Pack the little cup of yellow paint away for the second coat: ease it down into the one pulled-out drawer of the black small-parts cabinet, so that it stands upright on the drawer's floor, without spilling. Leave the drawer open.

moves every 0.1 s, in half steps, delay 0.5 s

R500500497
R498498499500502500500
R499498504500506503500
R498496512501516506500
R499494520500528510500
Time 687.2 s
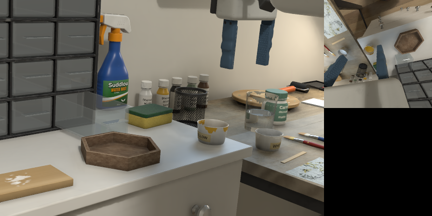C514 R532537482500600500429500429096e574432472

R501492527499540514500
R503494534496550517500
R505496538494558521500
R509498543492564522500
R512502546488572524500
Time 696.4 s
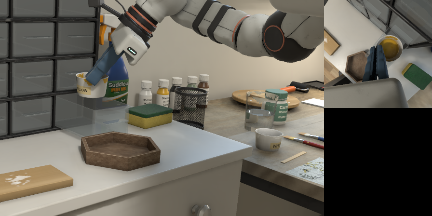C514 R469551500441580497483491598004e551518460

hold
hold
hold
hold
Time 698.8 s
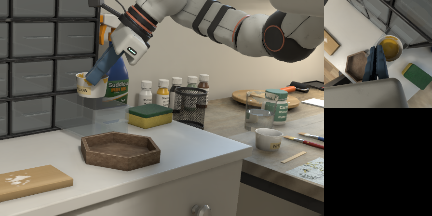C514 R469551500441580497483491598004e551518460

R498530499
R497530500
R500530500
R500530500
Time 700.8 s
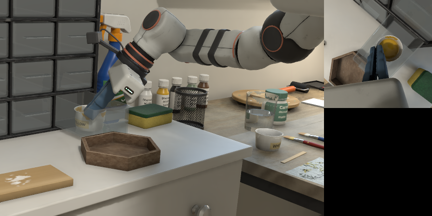C514 R468569501440580497483491598004e550518459

R506468499
R511456499
R518448500
R527442499500500500540
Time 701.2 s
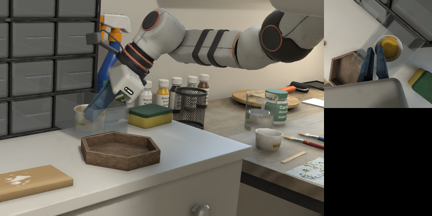C514 R468569501441580496483492598012e550518459

R535436498500500500540
R540434499500500500540
R535438498500500500537
R528450497
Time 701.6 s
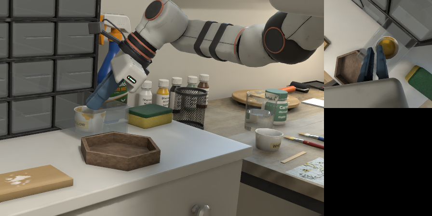C514 R470563502441580496483492598012e552519459

R517468498
R510482498
R504490498
hold
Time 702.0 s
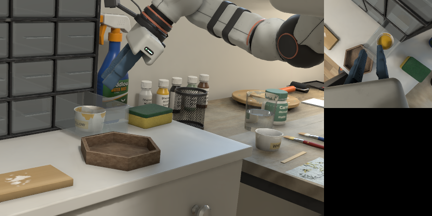C514 R477549502440580497483491598046e558520461

R501498498
hold
hold
hold
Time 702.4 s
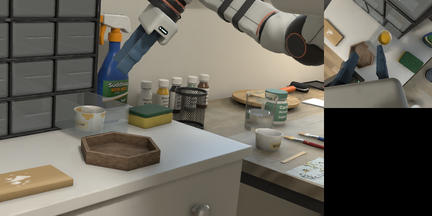C514 R481542502441580497483491598058e561519463

hold
hold
hold
R500498497
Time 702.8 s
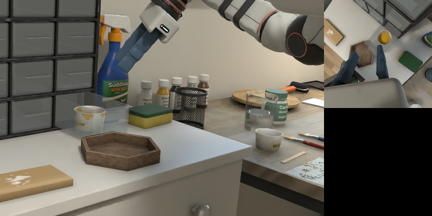C514 R482541502441580497483492598058e562519463

hold
hold
hold
hold
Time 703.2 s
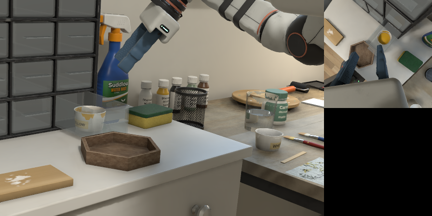C514 R482541502441580497483492598058e562519463

hold
hold
hold
hold
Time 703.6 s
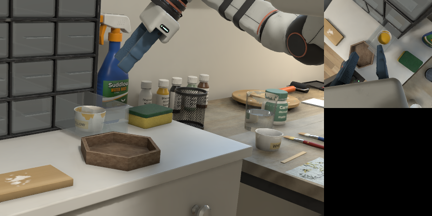C514 R482541502441580497483492598058e562519463

hold
hold
hold
hold
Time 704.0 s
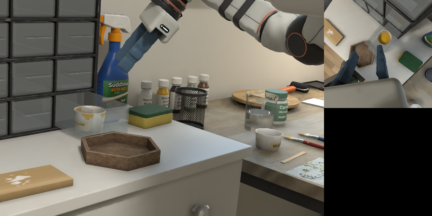C514 R482541502441580497483492598058e562519463

done
